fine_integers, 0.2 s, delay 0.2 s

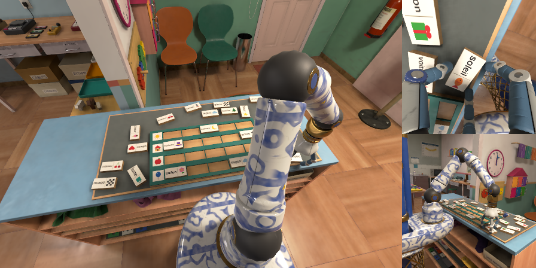R 308 -308 30, 1 0 -100, -98 22 0, 65, tips 0 -41 147, 35 21 146, -35 20 146. Base. Camera 14 138 663, 61 -11 -79, -18 -98 0
30797,-30794,2980,-19629,24450,-16,6523,0,-4115,14684,3476,2053,14643,-3473,2050,14644,0,0,0

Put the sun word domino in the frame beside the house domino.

30824,-30760,2798,-19634,24443,-33,5834,0,-3515,14684,3076,1754,14643,-3073,1750,14644,-3,-13,0
